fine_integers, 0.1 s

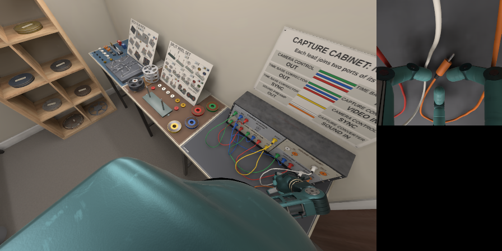R 459 -201 864, 0 0 -100, -85 -53 0, 27, tips 0 -22 136, 19 11 136, -19 11 137. Base. Camera 81 48 1614, 40 37 -84, 68 -73 0
45904,-20054,86425,27478,-15201,-33,2737,0,-2202,13650,1883,1087,13639,-1922,1110,13668,0,0,0

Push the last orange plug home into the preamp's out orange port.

45981,-19991,85817,27484,-15207,-3,2747,0,-2230,13665,1844,1107,13625,-1958,1073,13661,-1,0,1
